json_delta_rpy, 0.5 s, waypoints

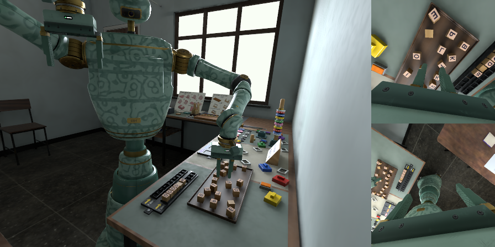R 385 -147 469, 0 0 -100, 0 -100 0, 110. L 419 327 90, -1 0 -100, -43 -90 1, 31. Base. Camera 965 6 437, -93 27 -24, 27 96 4

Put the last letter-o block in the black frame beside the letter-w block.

{"right": {"position": {"x": 0.0, "y": -0.1, "z": 0.0}}, "left": {"position": {"x": 24.9, "y": 45.8, "z": -13.2}, "rotation": {"roll": 0.5, "pitch": -0.2, "yaw": 6.5}}}
